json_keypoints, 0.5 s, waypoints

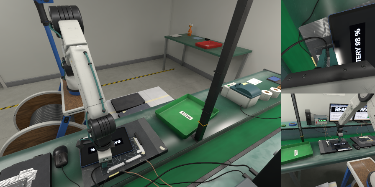R 243 -648 792, -11 1 -99, 9 100 0, 11. Camera 233 -1031 1394, 37 74 -56, 89 -45 0
{"arm": {"points": [255.8, -649.0, 911.6, 241.4, -663.3, 792.3, 244.1, -632.6, 792.3]}}

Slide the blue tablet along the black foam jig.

{"arm": {"points": [275.7, -623.2, 912.1, 261.7, -630.8, 792.8, 265.2, -611.1, 792.8]}}
